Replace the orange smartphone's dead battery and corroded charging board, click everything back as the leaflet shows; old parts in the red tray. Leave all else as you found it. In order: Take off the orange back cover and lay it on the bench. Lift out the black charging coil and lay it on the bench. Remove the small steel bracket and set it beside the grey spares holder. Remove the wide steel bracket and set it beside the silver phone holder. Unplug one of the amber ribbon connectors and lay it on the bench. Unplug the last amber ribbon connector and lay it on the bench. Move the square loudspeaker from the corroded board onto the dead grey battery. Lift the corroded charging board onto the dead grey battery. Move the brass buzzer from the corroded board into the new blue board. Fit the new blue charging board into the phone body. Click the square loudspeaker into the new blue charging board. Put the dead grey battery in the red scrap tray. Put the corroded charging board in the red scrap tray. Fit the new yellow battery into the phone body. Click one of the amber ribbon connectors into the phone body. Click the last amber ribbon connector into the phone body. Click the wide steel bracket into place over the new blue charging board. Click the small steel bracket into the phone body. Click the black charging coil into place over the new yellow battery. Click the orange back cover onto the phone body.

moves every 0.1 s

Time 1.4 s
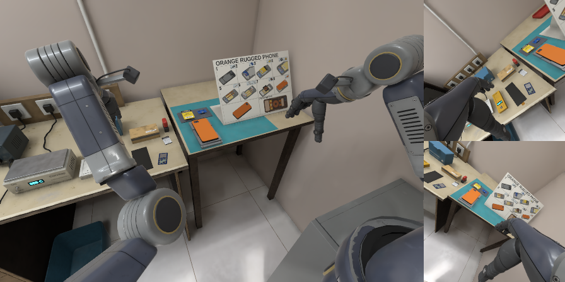C541 R565578355500600500467500595096t515488623i521606624m504606625r487607622l472604602e613579288 L434580357500600500533500405096t515512623i521394624m504394625r487393622l472396602e475582289 E481541

R499499499 L499499499
Lm500502500
Li498500500m500519499r500511501l500502501
R500499498 L500500498i496500500m500544485r500542494l502524507
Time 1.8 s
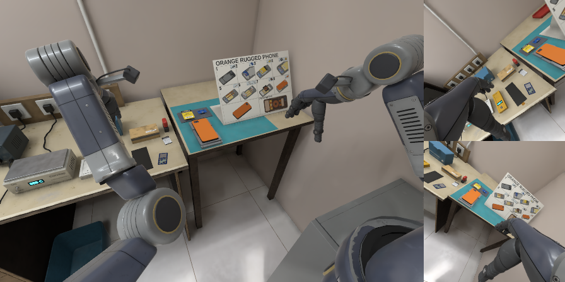C541 R565578355500600500467500595096t515488623i521606624m504606625r487607622l472604602e613579288 L433580357500600500533500405096t515512623i520394624m504405625r488399622l472397603e475582290 E481541

Li495500500m501556462r502564467l506554496
Lm502543456r503553448l507562468
Li498500500m502519467r502525453l504539454
Lr501504475l502513464
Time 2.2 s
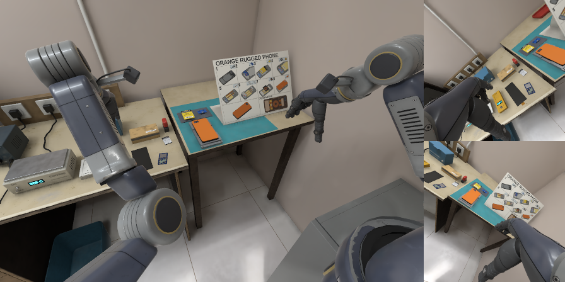C541 R565578355500600500467500595096t515488623i521606624m504606625r487607622l472604602e613579288 L434580357500600500533500406071t515512623i516396624m506456582r490460575l478462578e475582289 E481541

Lm501501493
Lm500500496r500500497
Rm500498500 Ll501500498
Ri498500500m500481499r500489501l500498501
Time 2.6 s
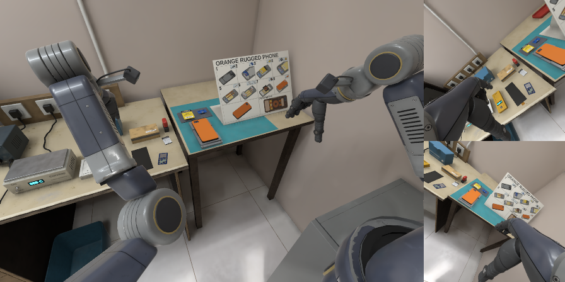C541 R565578355500600500467500595096t515488623i521606624m504606625r487607622l472604602e613579288 L434580357500600500533500405072t515512623i516395624m506456575r490460567l479461563e475582289 E481541

Ri496500500m500456485r500458494l502476507 Ll500500498
Ri495500500m502444462r502436467l506446496 Ll500500498
Rm502457456r503447447l507438468
Ri498500500m502481467r502475453l504461454
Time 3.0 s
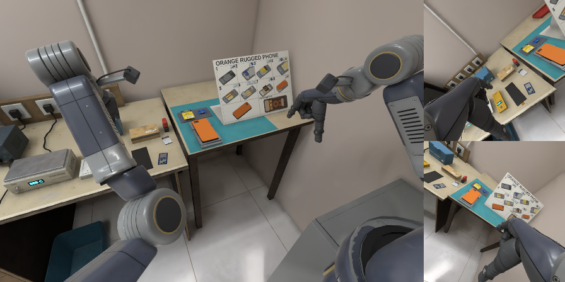C541 R565578355500600500467500595074t515488623i516605624m505548592r489543592l477552599e613579288 L434580357500600500533500405072t515512623i516395624m506456575r490460566l479461561e475582289 E481541

Rr501496475l501488464 Ll500500499
Rm500499493l501500483
Rm500500496r500501497l501500495
Rl501500496 L498498499
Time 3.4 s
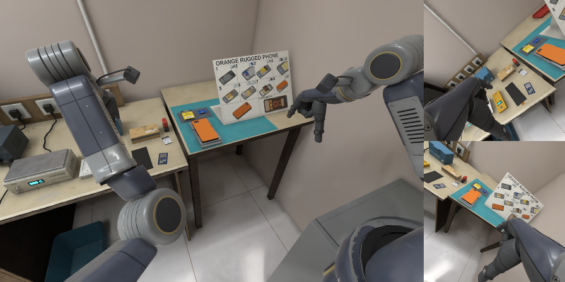C541 R565578355500600500467500595072t515488623i516605624m506544576r490540567l479539562e613579288 L434580357500600500533500405072t515512623i516395624m506456575r490460566l478461560e475582289 E481541

Rl500500498 L496496499502499500500
L492491500504498501500e493502502
L487485501506497501500e487503504
L481480501509496501500e483503505
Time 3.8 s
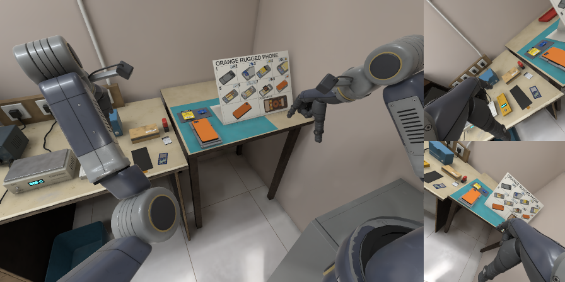C541 R565578355500600500467500595072t515488623i516605624m506544575r490541566l478539560e613579288 L429575358499600507536507407072t515512623i516395624m506456575r490460566l478461560e472583291 E481541

L478474501511495502500e478503506
L476469500513495503500e474504506
L476466498514495504500e470506505
L476463497516496505500e465506504
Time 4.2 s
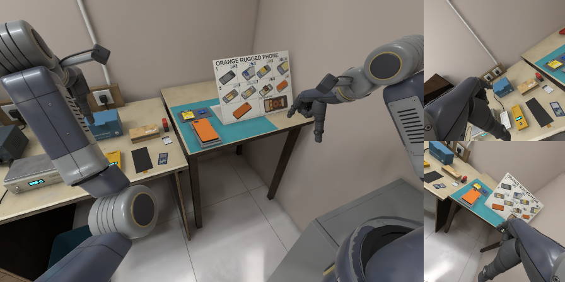C541 R565578355500600500467500595072t515488623i516605624m506544575r490541566l478539560e613579288 L419561359492596526542527413072t515512623i516395624m506456575r490460566l478461560e461584293 E481541

L478461495516497505500e461506503
L481461493516498506500e458505501
L486463492515500508500e455507497
L492468492514502508500e454506494
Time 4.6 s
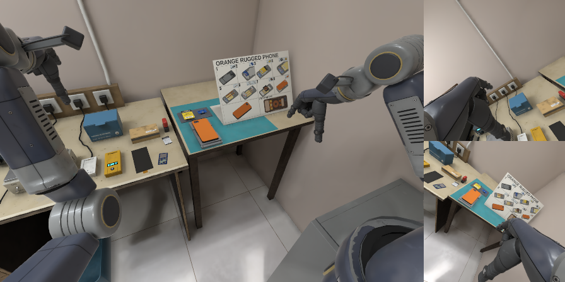C541 R565579355500600500467500595072t515488623i516605624m506544575r490541566l478539560e613579288 L412545357481586547539551423072t515512623i516395624m506456575r490460566l478461560e442587293 E481541

L499476492512503508500e452507490
L504484492509505509500e450507486
L509494492506507508500e451506482
L513507492502509507500e452507477
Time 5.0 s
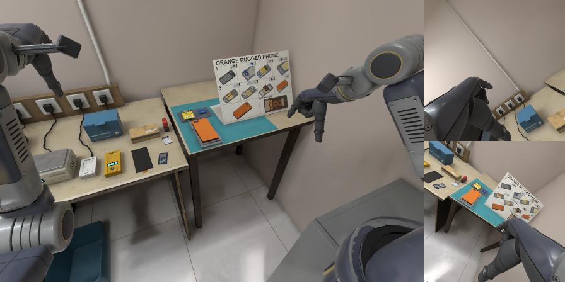C541 R565578355500600500467500595072t515488623i516605624m506544575r490541566l478539560e613579288 L414539355475577559525564427072t515512623i516395624m506456575r490460566l478461560e421589288 E481541

L515519493499510506500e454506473
L516531492495510504500e458505471
L516541490491510502500e461505469
L514550487488510500500e463504466
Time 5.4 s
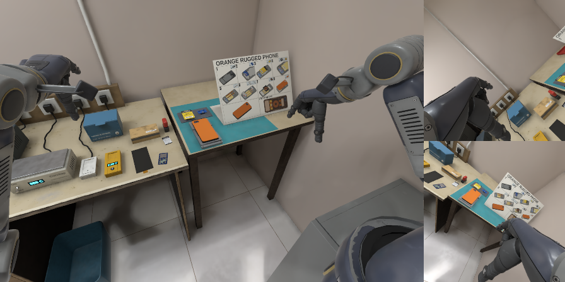C541 R565578355500600500467500595072t515488623i516605624m506544575r490541566l478539560e613579288 L422555351478581555510557419072t515512623i516395624m506456575r490460566l478461560e402592275 E481541

L512556483486509498500e467504464
L511559479485508496500e472503464
L510560475484507494500e476503465
L509558471483505493500e480502467
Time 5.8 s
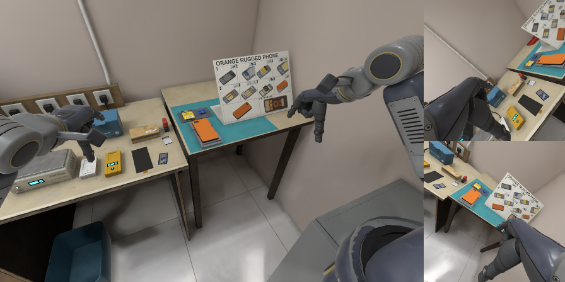C541 R565578355500600500467500595072t515488623i516605624m506544575r490541566l478539560e613579288 L427582341489593536503537407072t515512623i516395624m506456575r490460566l478461560e390593259 E481541

L509554469483504492500e484501470
L508549468483503492500e487500472
L507542469485502492500e490500475
L507535472487501492500e492500478
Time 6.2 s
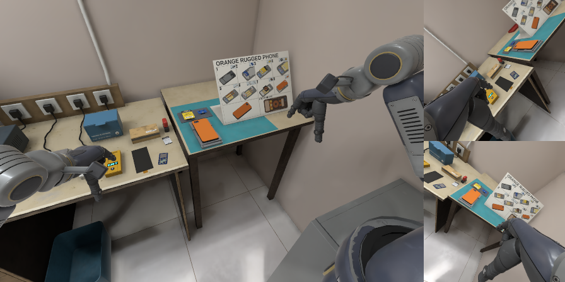C541 R565578355500600500467500595072t515488623i516605624m506544575r490541566l478539560e613579288 L431603327501599514503514401072t515512623i516395624m506456575r490460566l478461560e383594246 E481541

L506528475489500493500e494500482
L505521479491500495500e496500487
L504514485493500496500e497500492
L502508491496500498500e499499496
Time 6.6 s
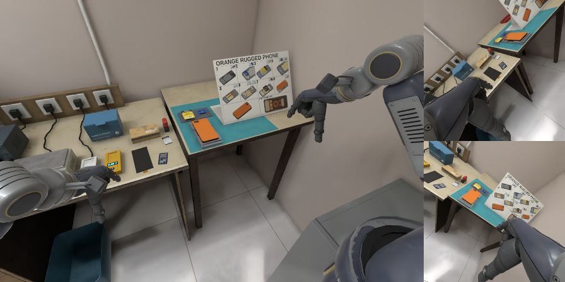C541 R565578355500600500467500595072t515488623i516605624m506544575r490541566l478539560e613579288 L434611319509600502504501400072t515512623i516395624m506456575r490460566l478461560e381594240 E481541

hold
hold
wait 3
L500499498
hold
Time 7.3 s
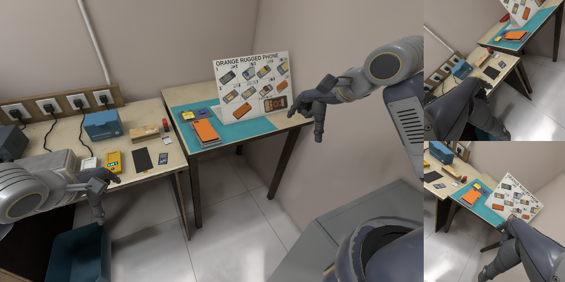C541 R565579355500600500467500595072t515488623i516605624m506544575r490541566l478539560e613579288 L434612319508600501503501400072t515512623i516395624m506456575r490460566l478461560e381594239 E481541

hold
hold
R496503496501497501500t500505501i499496501 Lt500493501i500507501
R491507492502494501500 L500499498500500499500t500488501i500511501
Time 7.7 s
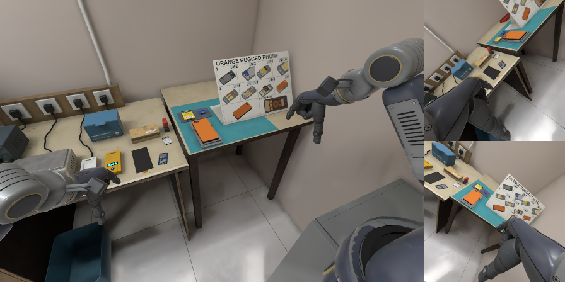C541 R564580354499600500465499594068t515490624i515603625m506544575r490541566l478539560e613580288 L434612318508600501503501400066t515509624i516399625m506456575r490460566l478461560e381594239 E481541

R487513489503490502500i500496501 Lt500488501i500512501
R482517486504486503500t500504501i500495501 Lt500487500i500512500
R480520483505483504500t500513502i500486502m500500498r500500498l501500499 Lt500495501i500506501m500500499
R479521482505483504500t500506501i500495501m500500499r500499500l501500500 Lt500486500i500515500m500500497r500499498l501499498
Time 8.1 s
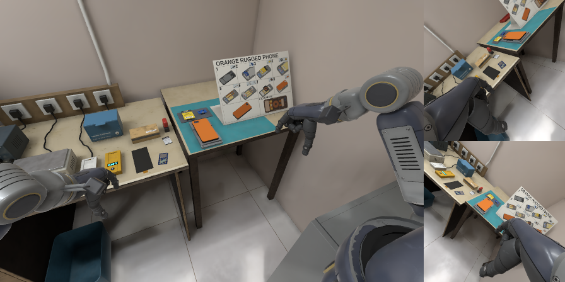C541 R556588349494600506445491583054t515499625i515593626m506544574r490541565l479539559e611591284 L434612318509600501503501400047t515496625i516412626m506456574r490460566l478461560e381594239 E481541

R478522482505483504500t500515502i500487502m500500497r500500498l500500498 Lt500496500i500504500m500501500r500499500l501500500
R478522482505482505500t500499500i500501500m500500501r500500501l500500501e489530484 Lt500486499i500513499m500500499r500500498l500500499
R479521482505482505500t500508500i500491500m500500498r500501498l500500498 Lt500503500i500495500m500500501r500500501l500500501
R479521482505483504500t500514500i501485500m500500497r500500497l501500497 Lm500500501
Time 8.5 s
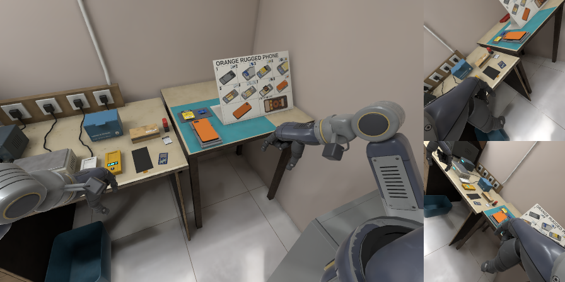C541 R546597341485598511426481565044t515506626i515586627m506544573r490541565l479539558e606605277 L434611318509600501503501400035t515487625i516419626m506456573r490460565l479461559e381594239 E481541

R478522483505483504500i501484500r500500497l501500497
R478522483505482504500t500488498i500514498m500499503r500500502l500500502
R479521482505482504500m500500502r500500502l500500502
R479521482504483504500m500500504r500500502
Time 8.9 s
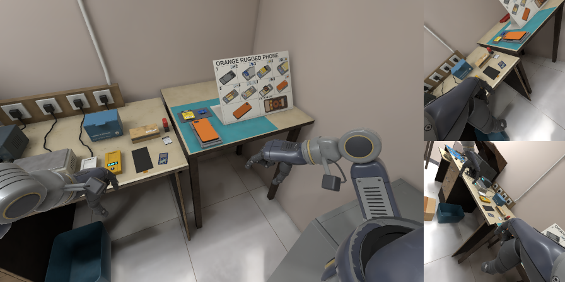C541 R538606335477596514415473544048t515504625i515591626m506543573r490540565l479539558e597618271 L434611318509600501503501400042t515492625i516414626m506457574r490460566l479461560e381594239 E481541

R479522483504483504500r500500501l500500501
R479522483505483504500
R479522483505482504500t500499500r500500501e480516487
R479522483505482504500e482513489
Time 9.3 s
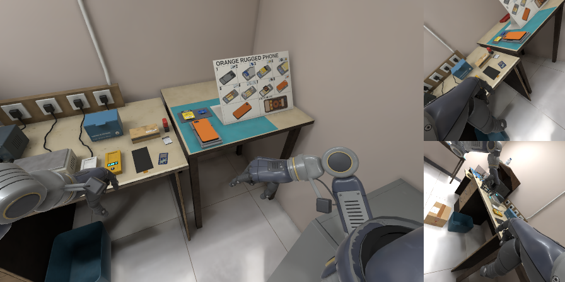C541 R527617327466593513408464515058t515497624i515597625m506544574r490540566l478539559e587626265 L434611318509600501504501400042t515492625i516414626m506457574r490460566l479461560e381594239 E481541

R480522483505483504500
R480521484505483504500
R481519485504484503500
R483517487504486503500
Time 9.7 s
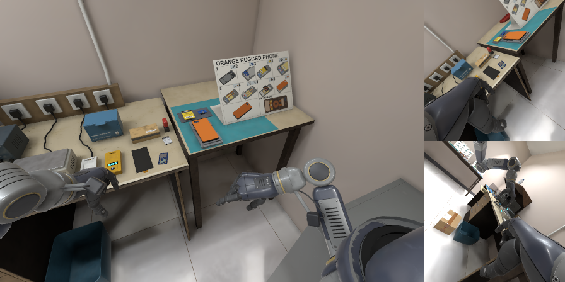C541 R517626321458590510409459489059t515497624i515597625m506544574r490540566l478539559e579631261 L434611318509600501504501400042t515492625i516414626m506457574r490460566l479461560e381594239 E481541

R488512490503490502500
R493508494502494502500
hold
R500500498
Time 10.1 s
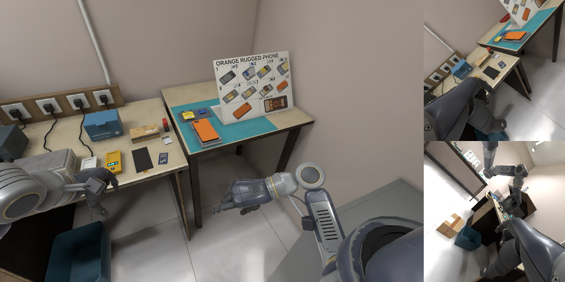C541 R515629319455589509412457481059t515497624i515597625m506544574r490540566l478539559e575633259 L434611318509600501504501400042t515492625i516414626m506457574r490460566l479461560e381594239 E481541

hold
R500500499
hold
R500495499e504493502 L500495500e500494501
R500487499e504485502 L501487499e500486501
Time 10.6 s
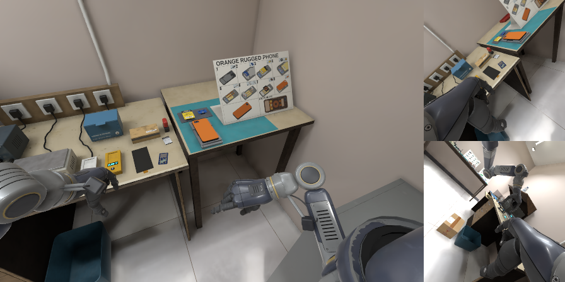C541 R514629318455589509411457481059t515497624i515597625m506544574r490540566l478539559e576633259 L434611318509600501503501400042t515492625i516414626m506457574r490460566l479461560e381594239 E481541

R501479499e503480502 L501479499e500480501
R501474499500500500500e504478504 L500474499e500477503
R500476499e503478504 L500476499e500478502
R500479500e500480501 L500479499e500480501
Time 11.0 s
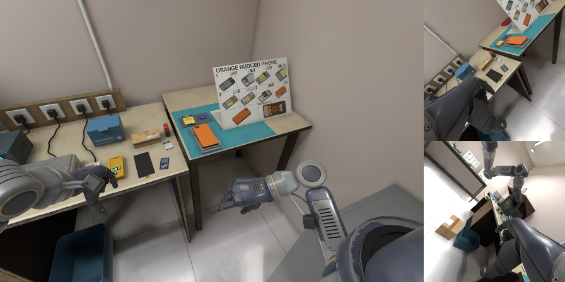C541 R514627318456589509411458481059t515497624i515597625m506544574r490540566l478539559e578632261 L434610318509600501504501400042t515492625i516414626m506457574r490460566l479461560e381593240 E481541

R501481500e499480500 L500481499e500480500
R501481499e500480500 L500481499e500480500
R500484499e498481498 L500484499e501483499
R500491499e496487497 L501491499e501489498
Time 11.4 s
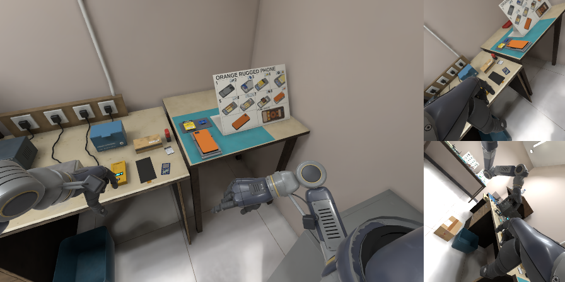C541 R514628318455589509411458481059t515497624i515597625m506544574r490540566l478539559e577632260 L434610318509600501504501400042t515492625i516414626m506457574r490460566l479461560e381594240 E481541

Le501496499
hold
hold
hold
L500499499
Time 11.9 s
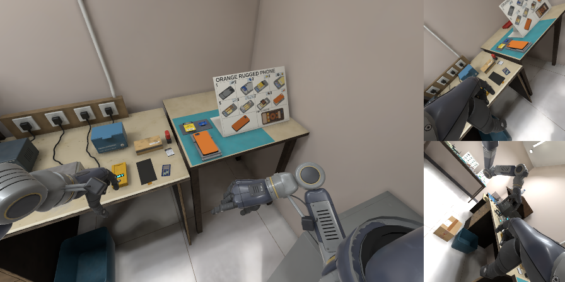C541 R515629318455589509411458481059t515497624i515597625m506544574r490540566l478539559e576633259 L434612318509600501504501400042t515492625i516414626m506457574r490460566l479461560e381594239 E481541

B503500498
B510499493
B519498487
B527498481
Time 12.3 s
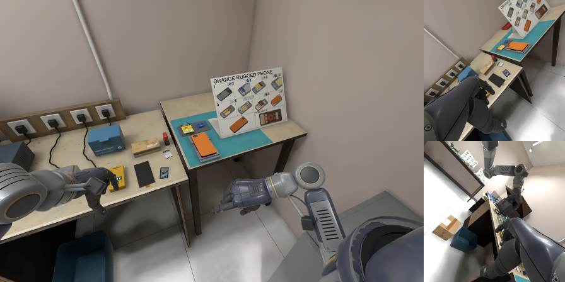C541 R514629319455589509411458481059t515497624i515597625m506544574r490540566l478539559e576633261 L434611319509600501504501400042t515492625i516414626m506457574r490460566l479461560e381594241 E481541

B535497476
B542496472
B547496468
B551495464
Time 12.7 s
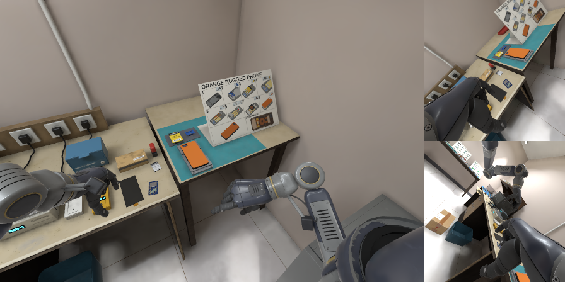C541 R514629319455589509411458481059t515497624i515597625m506544574r490540566l478539559e576633260 L434612319509600501504501400042t515492625i516414626m506457574r490460566l479461560e381594240 E481541

B555494462
B558494461
B560494459
B560494459
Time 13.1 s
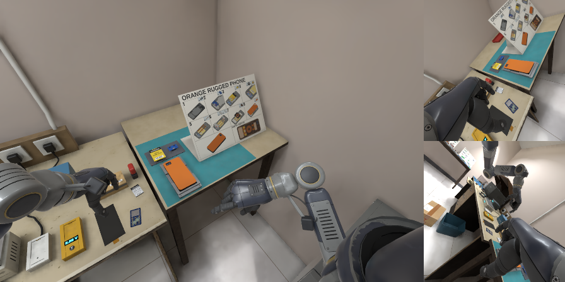C541 R515629319456589509411458481059t515497624i515597625m506544574r490540566l478539559e576633260 L434612319509600501503501400042t515492625i516414626m506457574r490460566l479461560e382594239 E481541

B558494460
B555494462
B552495464
B548495467
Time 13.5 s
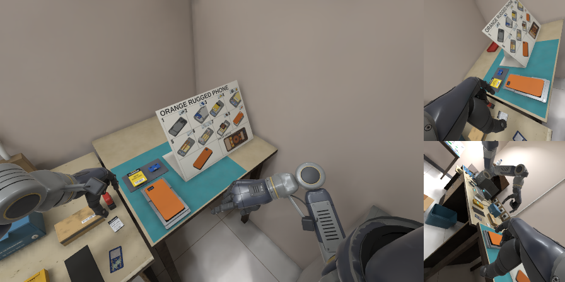C541 R515629318455589509411458481059t515497624i515597625m506544574r490540566l478539559e576633259 L434612318509600501503501400042t515492625i516414626m506457574r490460566l479461560e381594239 E481541

B542496471
B535497476
B527498481
B519498487
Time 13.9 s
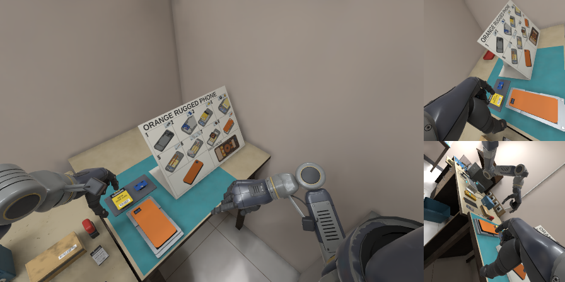C541 R515629318455589508411458481059t515497624i515597625m506544574r490540566l478539559e576633258 L434612318509600501503500400042t515492625i516414626m506457574r490460566l479461560e382594238 E481541

B511499493
hold
hold
hold
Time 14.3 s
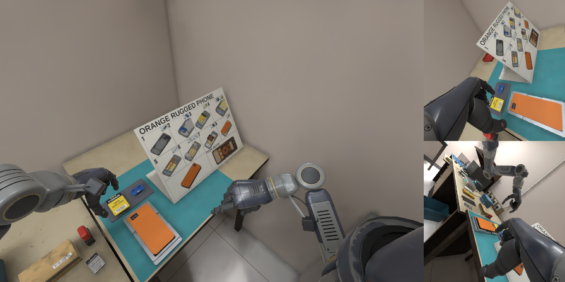C541 R515629318455589509411457481059t515497624i515597625m506544574r490540566l478539559e576633259 L434612318509600501503501400042t515492625i516414626m506457574r490460566l479461560e381594239 E481541

hold
hold
hold
hold
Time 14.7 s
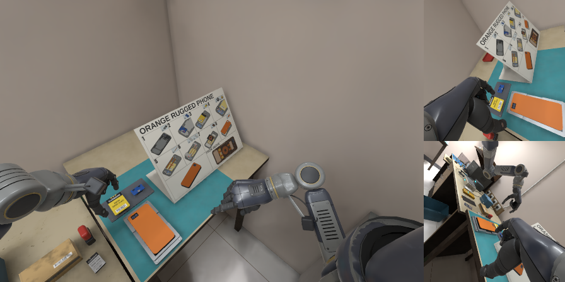C541 R515629318455589509411458481059t515497624i515597625m506544574r490540566l478539559e576633259 L434612318509600501503501400042t515492625i516414626m506457574r490460566l479461560e381594239 E481541

hold
E506503
E527516
E557534
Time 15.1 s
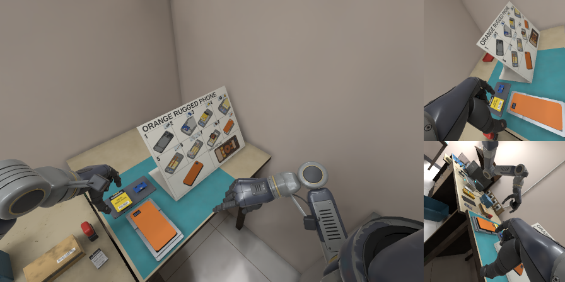C542 R517629318456589510411458484059t515497624i515597625m506544574r490540566l478539559e577632257 L437611321509600501500501400042t515492625i516414626m506457574r490460566l479461560e382594243 E483542

E581549
E587553
E571543
hold
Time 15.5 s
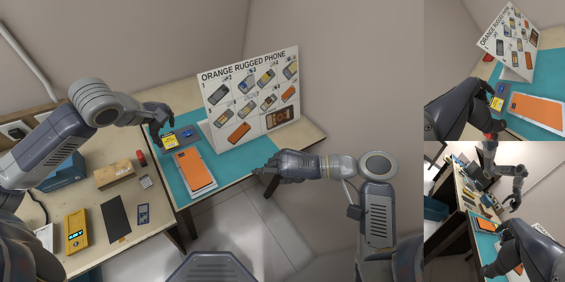C553 R544625311461589523410458511059t515497624i515597625m506544574r490540566l478539559e582628235 L467607338509600498470501405042t515492625i516414626m506457574r490460566l479461560e392590280 E500553

hold
hold
hold
hold
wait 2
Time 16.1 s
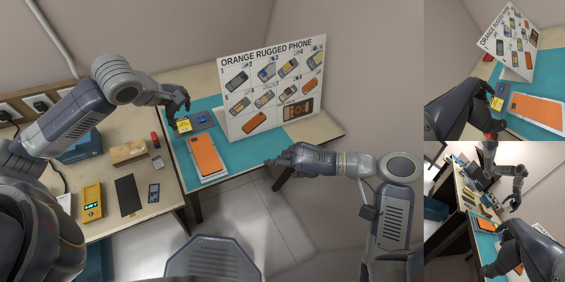C556 R552624307463589527412458521059t515497624i515597625m506544574r490540566l478539559e582627228 L479606342509600497461501408042t515492625i516414626m506457574r490460566l479461560e397589292 E506556

R496500499502499498500 L502503498499503499500
R490501499504498495500 L504506497498506498500
R483501499507497491500 L506511496497509497500
R478502499510496488500 L508515495496512496500
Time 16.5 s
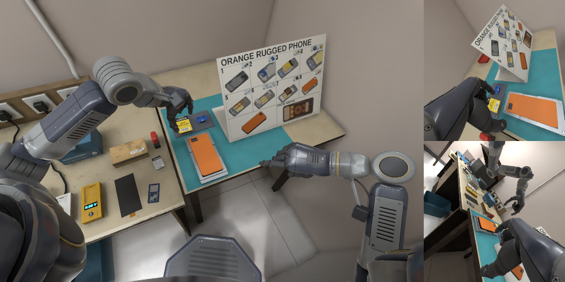C556 R548624308469590531408463516059t515497624i515597625m506544574r490540566l478539559e580628228 L480609341511599493453499412042t515492625i516414626m506457574r490460566l479461560e398591291 E506556

R476502499511496487500 L509517494496515495500
R475502499511496486500 L510517493496516495500
R474502499511495486500e492502499 L511518493495516495500
R474503499511495487500e505498497 L511519493494516494500
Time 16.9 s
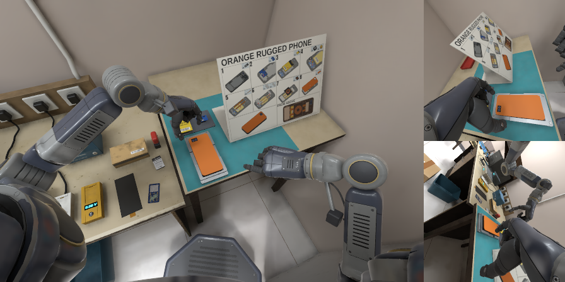C556 R537626308486588544402482505059t515497624i515597625m506544574r490540566l478539559e575630228 L485617338515597483433497425042t515492625i516414626m506457574r490460566l479461560e400597288 E506556

R477503499511496488500e518495498 L511519493495516494500
R480502498510496489500e522493501 L512518494495516495500
R485501498507497492500e518493504 L512518494495516495500
R491500499504498496500e513495504 L511519493495516495500
